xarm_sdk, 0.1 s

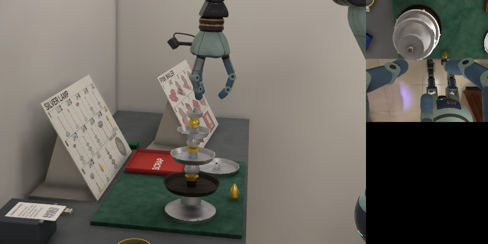R 494 136 325, 1 0 -100, -49 -87 0, 53, tips 0 -35 147, 30 17 147, -30 17 146. Base. Camera 406 1402 601, 11 -96 -27, -99 -12 4
arm.set_servo_cartesian([494.4, 136.0, 324.8, -179.7, -0.4, -29.6])
arm.set_gripper_position(319)
arm.move_thumb(0.0, -34.9, 146.8)
arm.move_index(29.9, 17.2, 146.6)
arm.move_middle(-30.1, 17.2, 146.3)
base.move(0.0, 0.0, 0.0)

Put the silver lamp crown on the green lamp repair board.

arm.set_servo_cartesian([516.0, 155.4, 314.8, -179.7, -0.4, -39.1])
arm.set_gripper_position(320)
arm.move_thumb(0.0, -35.0, 146.8)
arm.move_index(30.0, 17.1, 146.5)
arm.move_middle(-30.2, 17.2, 146.3)
base.move(0.0, -0.1, 0.0)
